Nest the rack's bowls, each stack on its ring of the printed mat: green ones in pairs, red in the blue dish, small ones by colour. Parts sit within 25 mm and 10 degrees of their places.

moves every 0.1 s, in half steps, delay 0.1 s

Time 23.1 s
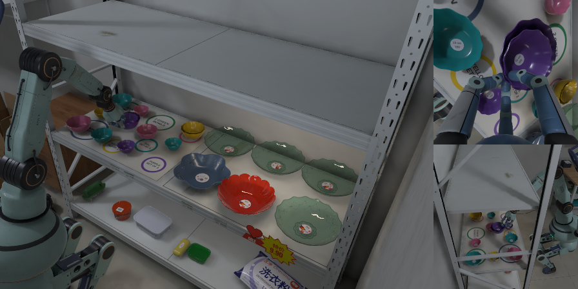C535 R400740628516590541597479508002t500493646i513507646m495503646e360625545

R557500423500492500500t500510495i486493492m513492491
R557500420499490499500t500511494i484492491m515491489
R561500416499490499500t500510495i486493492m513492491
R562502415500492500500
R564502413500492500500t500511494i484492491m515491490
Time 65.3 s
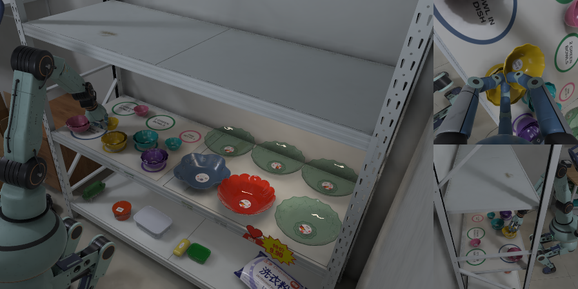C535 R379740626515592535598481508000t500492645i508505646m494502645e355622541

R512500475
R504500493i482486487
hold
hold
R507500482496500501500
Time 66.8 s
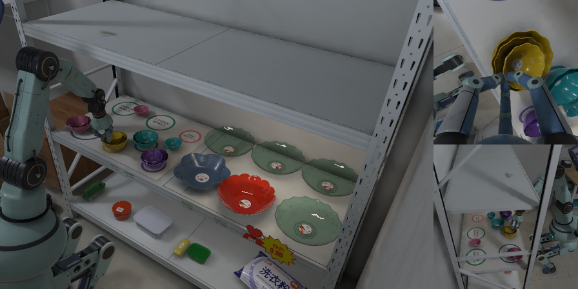C535 R384748614506599515599492511001t500492645i509505647m494503645e358625547

Rt500496500i503502500m496502500
Rm497502500
hold
Rt500498501m497502501
R500498500t500496501i503501500m495503501
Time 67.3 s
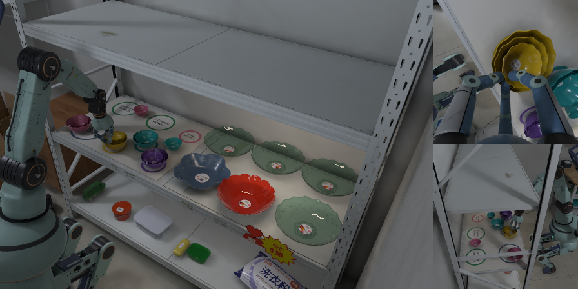C535 R383749614506599514599492511009t500487646i513507647m490505646e358626547

R497486497500502500500t500496501m496503501
R496472493i502501500
R490462493t500498500i501501500
R483462497501500499500t500495500i503503500m496503500
R463476513506498497500t500491500i508505500m492505500
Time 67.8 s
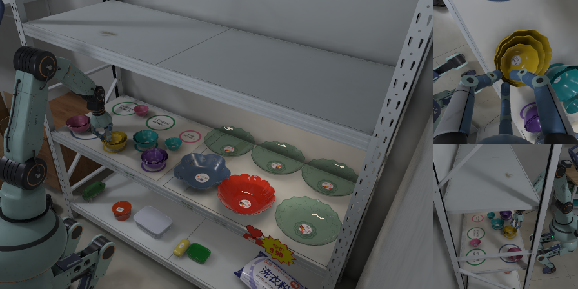C535 R382742613506599514599492511017t500483647i515508647m486508647e356623542

R440496530507498496500i507504500
R421508542510498496500
R414510547511496497500
R413510548513494496500
R413510548513496496500
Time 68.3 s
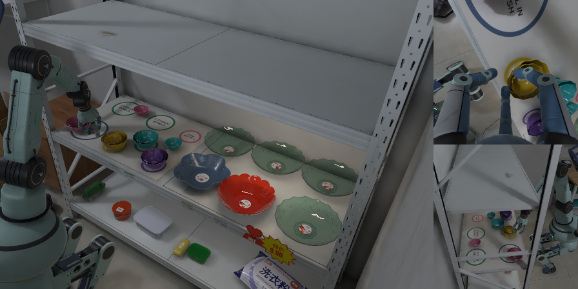C535 R363742623510597522598487512035t500474647i522513647m478513647e352623545

R413512548511496497500
R413512548513496496500
R414510547514496497500
R416510545514496497500
R430508537511496497500
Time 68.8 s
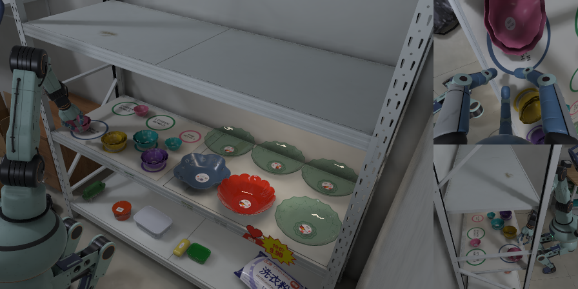C535 R339745637513593534597481514035t500474647i522513647m478513647e346627555

R447506529507496499500
R473504515
hold
hold
hold
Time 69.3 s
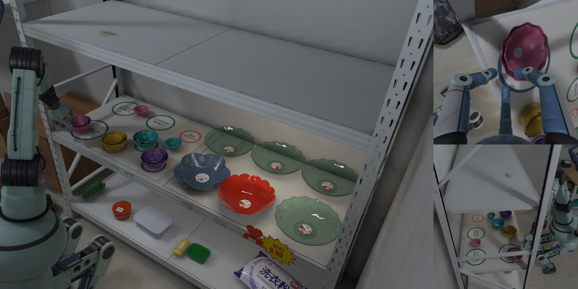C535 R330746642514591538597479515035t500474647i522513647m478513647e343629558

hold
R501516507503500500500
R503532514t500505500i495497500m504498500
R503534514
R503528511t500505500m504498500
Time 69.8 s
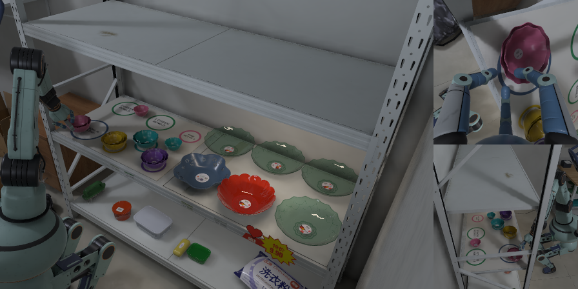C535 R330750644514591539597479515031t500477647i520512647m479512647e342632562

R503516506t500505500i495497500m505497500
R501506501503500500500t500505500i495497500
Rt500505500i495497500m505497500
Rt500505500i495497500m505497500
Rt500505500i495497500m505497500
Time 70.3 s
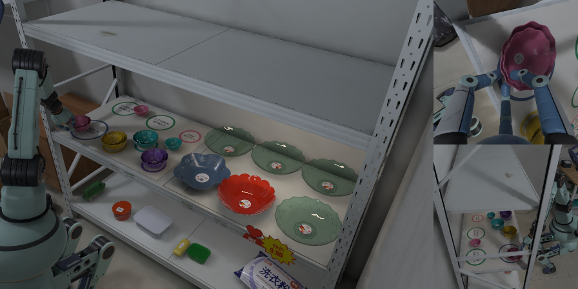C535 R330753645514591540597479515016t500484647i514508647m485508647e342633564

Rt500505500i495497500m505497500
Rt500503500i499499499m505497500
R500500500t500500499m505497500
Rt500499499m506497499
Rt500502499i496498498m502499498
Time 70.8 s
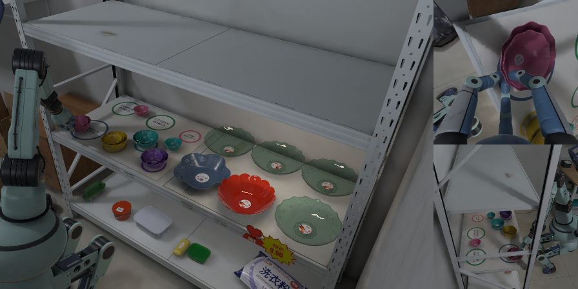C535 R330753645514591540597479515008t500487647i513507647m491505648e342633564

Rt500508497i489494495m509496494
Rt500514494i482490490m515492490
R500494500t500516492i479488486m518490487
R503472500506500497500i479487486m516492489
R510448499511500495500i480488487m516492489
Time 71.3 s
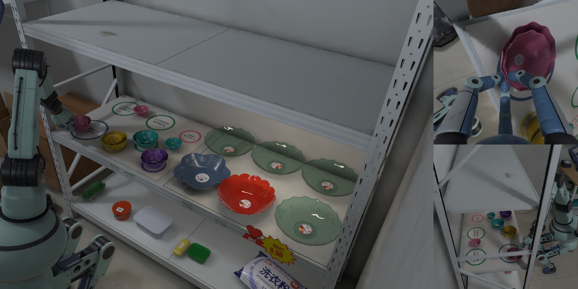C535 R330752645514590541597479515002t500491646i511507647m494501645e343632562

R535438496514500495500
R564444497513504496500i480488487
R586468495507506496500
R598490495503506497500
R603498495500506500500
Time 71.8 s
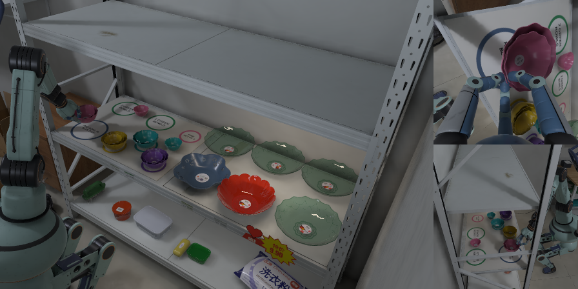C535 R346740644518585549596474510002t500491645i511507647m494501645e349626552

R603498495500506500500
R606498495501506499500
R603498495500508497500
R603498495499508499500
R606500495500506500500
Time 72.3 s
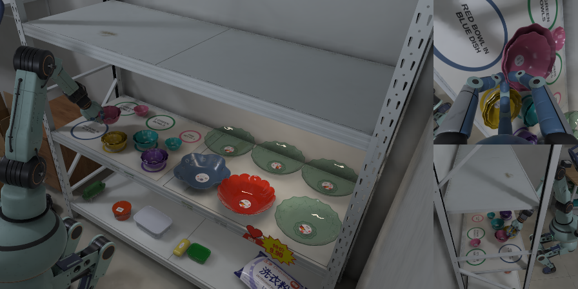C535 R375740643521585548596474504002t500491646i511507647m494501645e355626550

R605498496501506499500
R606498495500506497500
R605498493499506499500
R606498495500506500500
R606498495501506499500
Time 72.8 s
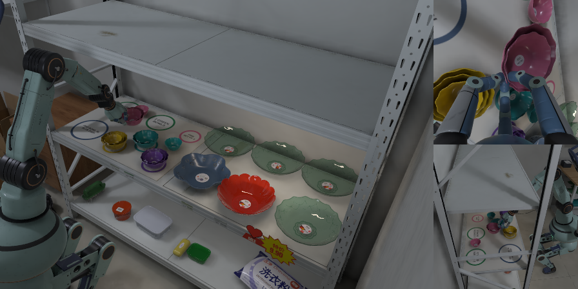C535 R404740641523586546597474499002t500491646i511507647m494501645e363629553

R608500493500508497500
R606498492500508497500
R605498493500506500500
R605500493500506500500
R603500495501506499500
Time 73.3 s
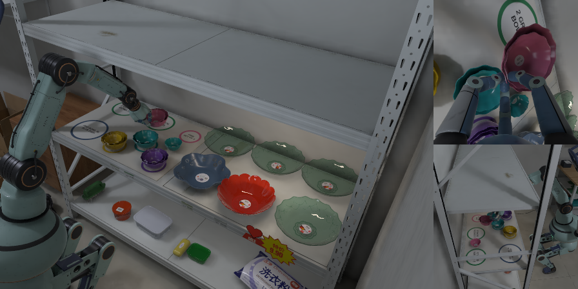C535 R430739640526586545596474493002t500491646i511507647m494501645e371634556

R605500493501506499500
R598500495500506497500
R581500494500506497500
R558500497501504499500
R531498498
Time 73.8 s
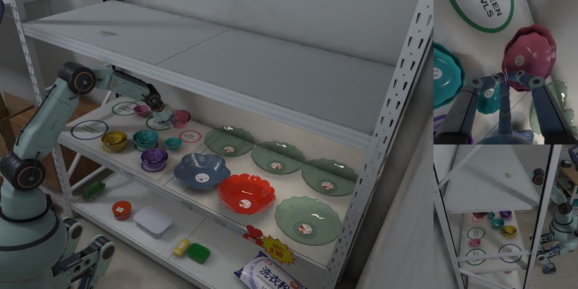C535 R459739638529585543596474488002t500491646i511507647m494501645e385645560

hold
hold
hold
R524504499500502500500
R545510498497504500500
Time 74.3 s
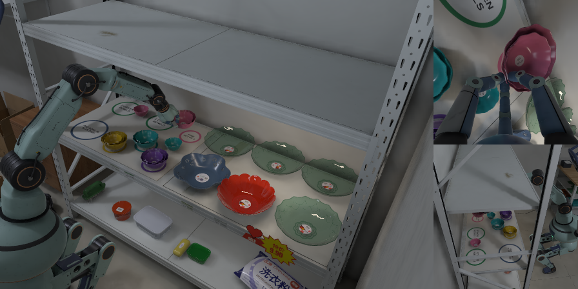C535 R462739638529585544596474487002t500491646i511507647m494501645e387646560

R544528497494504503500
R530544499491502506500
R517548500490502507500
R506546500490500507500t500510495i485491491m513494492
R500536500491500506500t500503498i495497497m505498497
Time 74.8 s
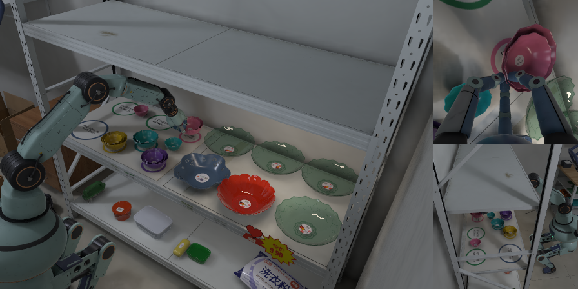C535 R470749638526590536596477487002t500491646i511507647m494501645e394657564

R500524500494500503500t500499500i501500500m499501500
R500512500497500503500t500497500i503501500m497502500
Rt500495500i504502500m495503500
R500502500500500500500t500492500i507504499m491506501
Rm491506501
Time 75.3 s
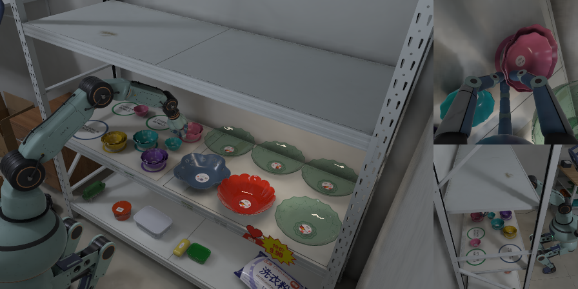C535 R470754638523592533597480487010t500487646i514509647m491503645e395660566

Rt500495501i502501500m493506502
R499498499t500495501i502501500m495505501
R496484496
R492470491t500499500i499499500m500501500
R489460483t500501500
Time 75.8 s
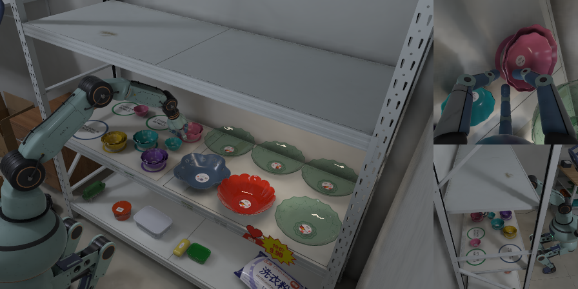C535 R470752637524591533597480487027t500478647i519511647m482511647e394657565

R484458471499498501500
R473478451493492504500
R460498430489488508500
R452508416486488508500
R452508413486488508500
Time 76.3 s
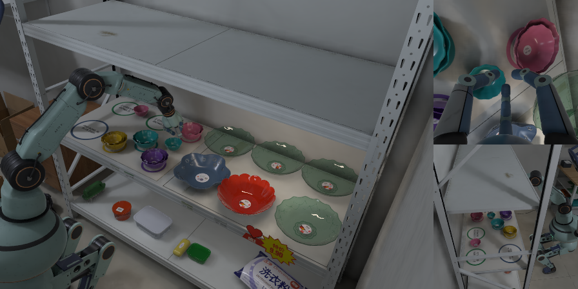C535 R462746624518594529598482494024t500480647i517510647m483510646e389645557

R460508427487488507500
R470506449490492507500
R484504471494496506500
hold
hold
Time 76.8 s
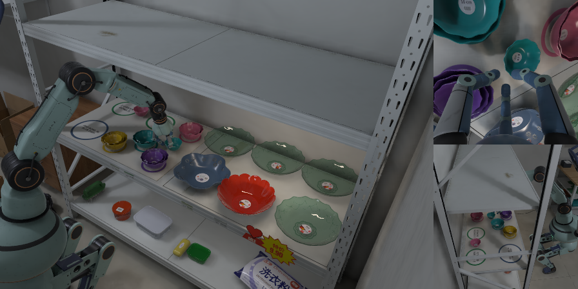C535 R454747609512597523599487503024t500480647i517510647m483510646e386640553

hold
R500516503497500500500
R500532506t500505500i496497500m504497500
R503534509
R504526507t500506500i495497500m504497500
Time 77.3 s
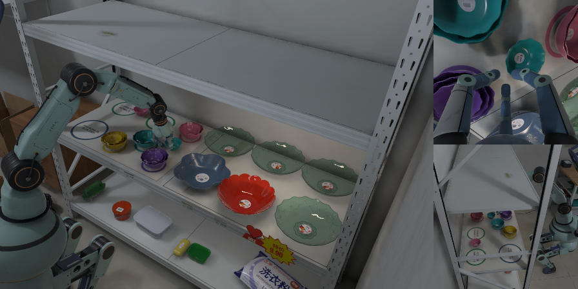C535 R454752610512597522599487503020t500482647i516509647m484509647e388643555

R501516504t500506500i495498500m504497500
Rt500505500i495498500m504498500
Rt500506500i495497500m505498500
Rt500506500i495497500m505498500
Rt500506500i495497500m505497500
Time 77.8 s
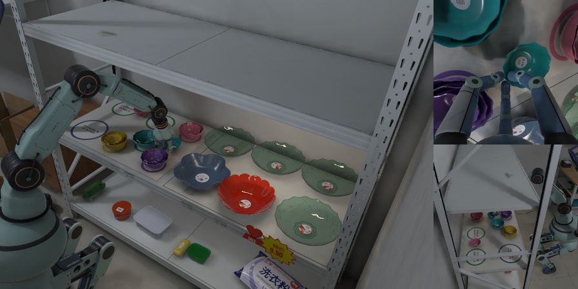C535 R454755611512597522599487503006t500490647i510506647m490506647e388644556

Rt500500499i499499499m503498500
Rt500506496i491494494m507496495
Rt500512493i484490489m514493490
R500496500t500517490i479488485m518491486
R499470499506498497500t500515491i480488486m517491488
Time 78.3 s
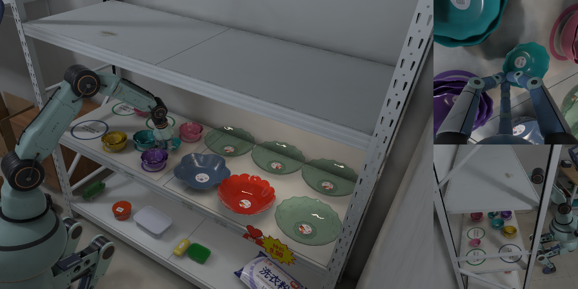C535 R454755611512597522599487503000t500493646i508505647m493503646e388644556

R492444500511498495500
R463432508514500495500
R432440516514498495500t500509495i486490490m511495493
R410460522
R402484525
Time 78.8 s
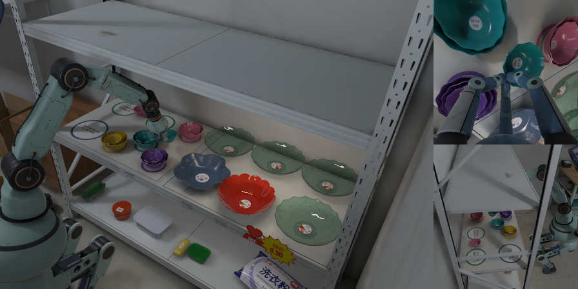C535 R444740613516593532598482503000t500494646i508505647m494504645e375632549

R416498522500498500500t500510495i485490490m512494493
R440500516
R467500506t500511494i484489489m513494492
R489500503
hold
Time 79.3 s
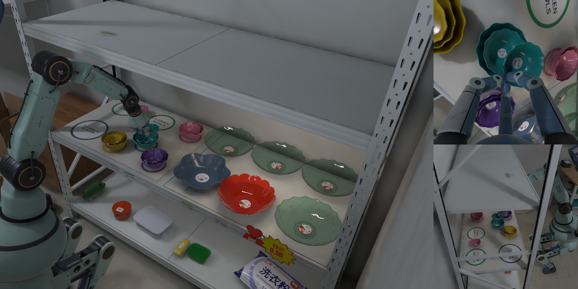C535 R427739617516593532598481504000t500494646i508505647m493504646e368628547

hold
R479502507499500501500
R459506515496500504500
R464516515490498507500
R484526510483498508500
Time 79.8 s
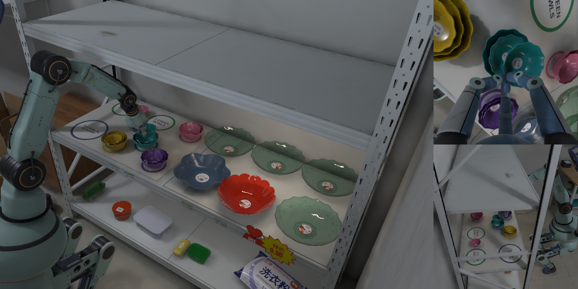C535 R422740619514594530599484504000t500494646i508505647m493504646e368629549

R496528504483500508500
R499522501487500507500
R500516500490500507500
R501512501491500506500t500508496i488491492m510496495
R501512501491500503500t500503499i496497498m504499499
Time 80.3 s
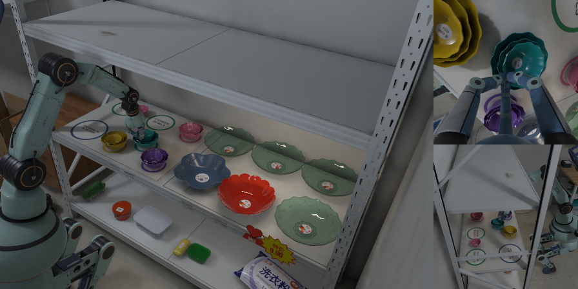C535 R420747620507598517599491506000t500494646i508505647m493504646e372634555

R500510500493500501500t500499500i501501500m499501500
R500506500t500497500i503502500m497502500
R500502500499500501500t500495499i504502499m496502499
R500500500t500492500i504502499m496503500
Rm496502500
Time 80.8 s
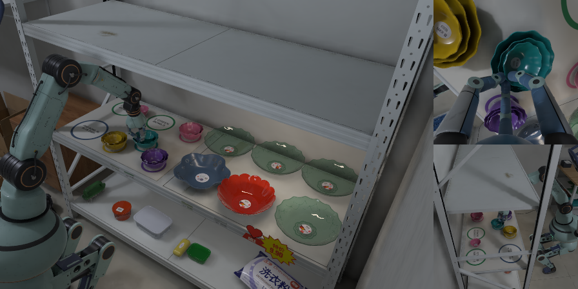C535 R420748620506599513600493507007t500489646i512507647m490506646e373635556

Rt500496501i501500500m497502501
R500498500t500497500i502501500m496502501
R499484496t500498500
R496470493501500499500t500496500i503502500m496502500
R493462496503500497500
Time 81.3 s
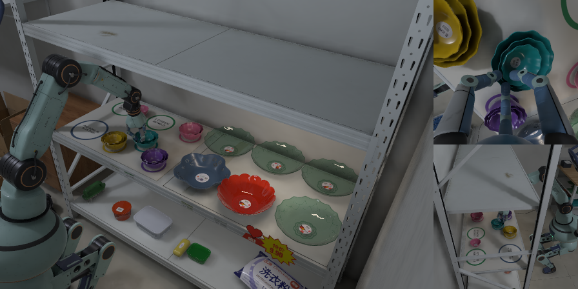C535 R420746619506599513600493507018t500483646i515509646m485508647e371633554

R490462504503500497500i502501500
R484480532509500497500
R478500560514500495500
R470510581519504490500
R467510593520506489500
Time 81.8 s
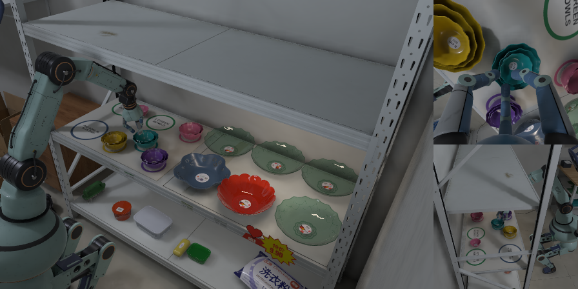C535 R416741628510597521599488506023t500480647i517510646m483510646e368632555

R467512596519506490500
R469512594516506493500
R471512597510502496500
R477512597504496499500
R483512600499492501500
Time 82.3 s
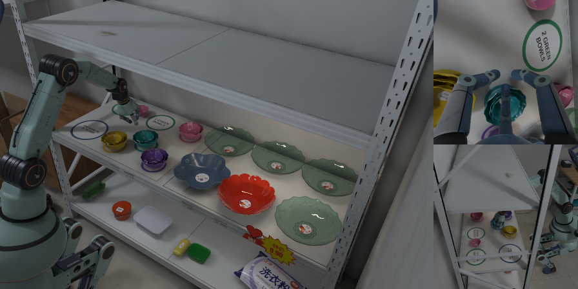C535 R408744655518593532598481500023t500480647i517510646m483510646e367641568

R487510602497488503500
R488512600499484501500
R488512595500484500500
R490508576501488499500
R492506555503492500500
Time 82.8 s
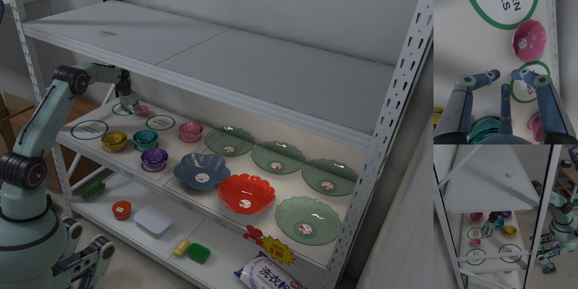C535 R404747681513594532598483512023t500480647i517510646m483510646e369662585

R498502527
hold
R500500500
R500500500501500499500
hold
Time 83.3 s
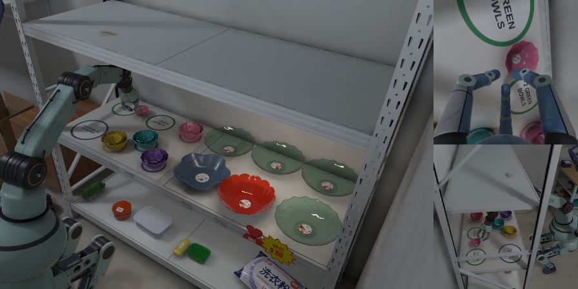C535 R403747687512594533597483514023t500480647i517510646m483510646e369665587

hold
R504518504
R507534510t500505500i496498500m504498500
R508536511
R506528509t500505500i496498500
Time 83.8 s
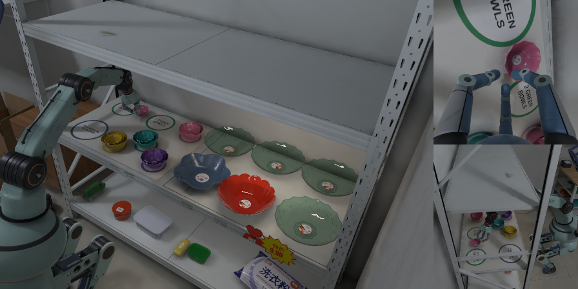C535 R404752688512594533597482514020t500482647i516509647m484509646e369669589

R503514506t500505500i496497500m504498500
Rt500505500i496497500m504498500
R500500500t500505500i496497500m504498500
Rt500505500i495497500m504498500
Rt500505500i495497500m504498500
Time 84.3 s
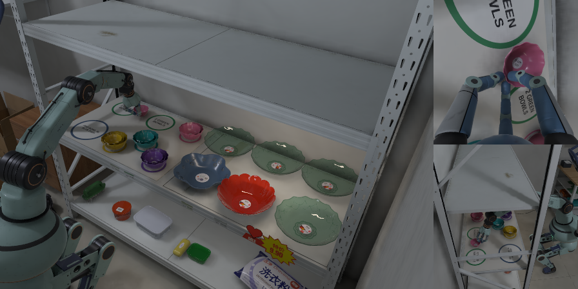C535 R405755689512593533597482514006t500490647i510506647m490506646e370671589

Rt500501500i499500500m504497500
Rt500503498i496497497m503498498
Rt500509495i488493493m510495494
R500496500t500514492i481489487m515492489
R503470497500502500500t500515491i480488486m517491488
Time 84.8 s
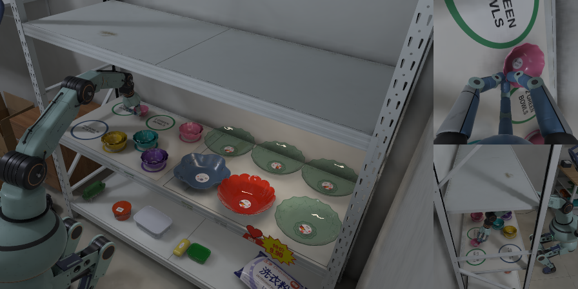C535 R405755689512594533597482514001t500493646i508505647m493504646e370671589

R510444493501502499500
R532432478501506499500m516492489
R557438461503510500500i482487486
R575460448501514501500
R585484441500516500500
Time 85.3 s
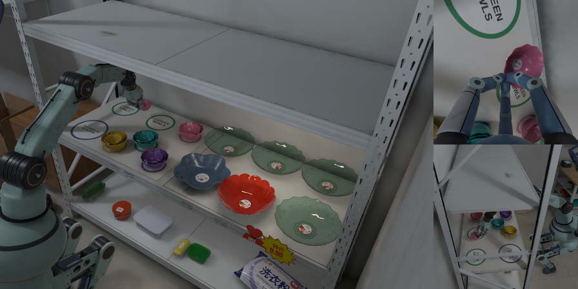C535 R414740683515593534598481508000t500494646i508505646m493503645e373661582

R589498439499516499500
R592500437499518499500i482487487m516493490
R589500437500518500500
R589500437500516500500
R590500438500516500500
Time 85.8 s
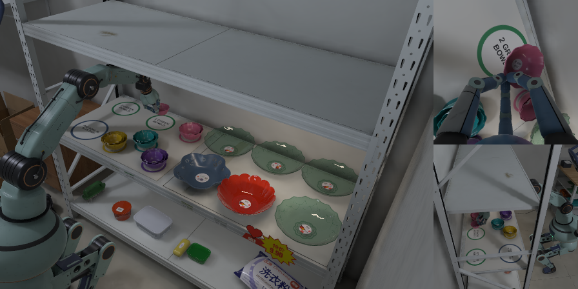C535 R438739666520593531598481493000t500494646i508505646m494503645e382657575

R590500438500518500500
R590500435499518499500
R586500439499516499500i483486487m516494490
R570500452499514499500
R552500464500510500500
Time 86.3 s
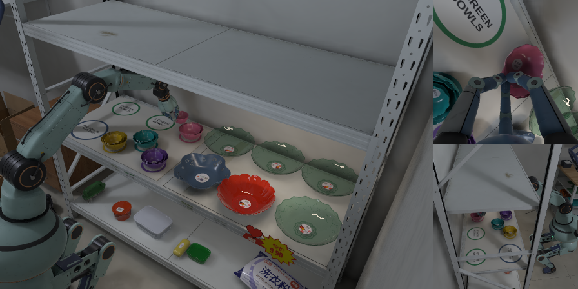C535 R463739649525593528596481477000t500494646i508505646m494503645e391659569

R529498481
R509500495499502499500
hold
hold
R514506489499504501500i483485486m517495490
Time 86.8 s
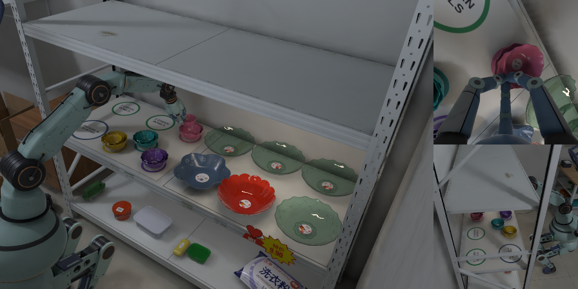C535 R468739645526593526595481474000t500494646i508505646m494503645e392660569

R527514482497506503500
R521526488496504507500
R507536496494502508500t500510495i486489490m513496493
R501536499493500507500t500503498i495496497m504499498
R500526500494500506500t500499500i501500500m499500500
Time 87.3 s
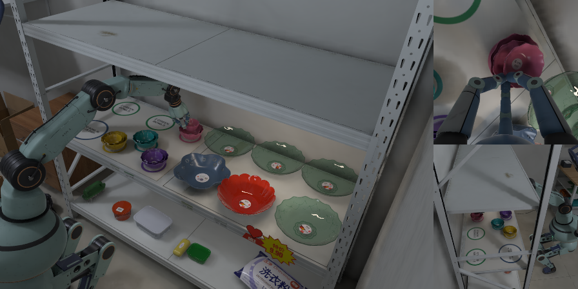C535 R472746642522595521595485472000t500493646i508505646m494503645e397668570

R500514500t500497500i503501500m497502500
Rt500495500i504502500m496503500
Rt500493500i504502499m496503500
Rm496503501
Ri501501500
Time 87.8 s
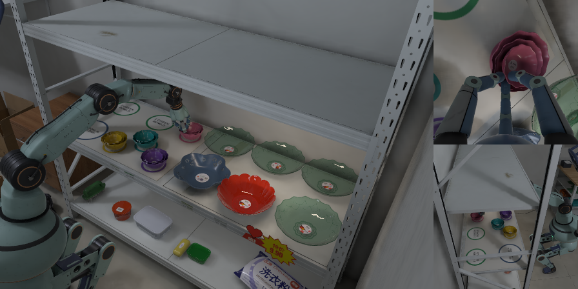C535 R472748642520596520595486472010t500487646i513507646m489506645e398670571

R500496500t500497500i502501500m496502501
R496484499
R493472496499500499500
R492462491
R492462491503500497500t500493500i506504500m494504500
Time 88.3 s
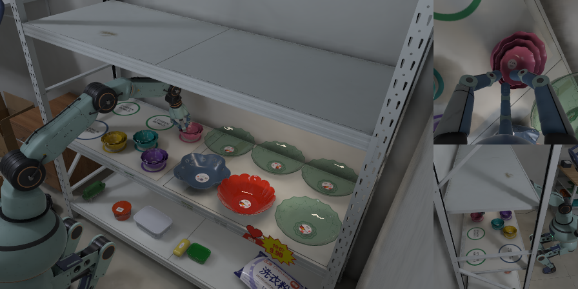C535 R471744642521596520595485472018t500483646i515508646m485508647e396666570

R490472490507500493500
R489484488510500490500
R486490486514500486500
R486494486516500482500
R486496488513500485500
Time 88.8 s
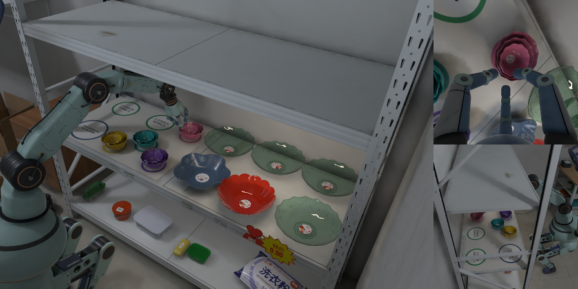C535 R468738639530591529593479470031t500476646i521512646m479512647e389651564

R490498493510500490500
R496498496506500494500
hold
hold
hold
